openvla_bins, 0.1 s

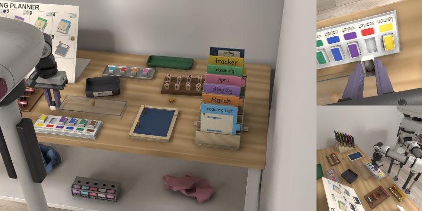R -358 -9 1575, 4 81 58, -97 -9 20, 19. Base. Camera 973, -4 -81 -58

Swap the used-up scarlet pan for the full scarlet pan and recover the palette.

138 118 138 128 128 128 21 128 128 128
